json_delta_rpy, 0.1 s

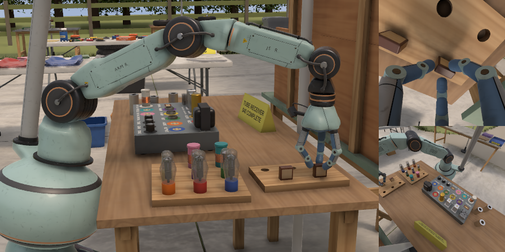R 437 -480 58, 0 1 -100, 92 -38 -1, 26, tips 0 -21 147, 18 10 147, -19 11 146. Base. Camera -421 -1279 459, 50 83 -26, 85 -52 -2

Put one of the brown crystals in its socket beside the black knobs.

{"arm": {"position": {"x": 0.4, "y": 0.0, "z": -3.3}, "grip": 0.12, "thumb": {"thumb_x": 0.0, "thumb_y": 1.4, "thumb_z": 0.0}, "middle": {"middle_x": 1.1, "middle_y": -0.4, "middle_z": 0.0}}}
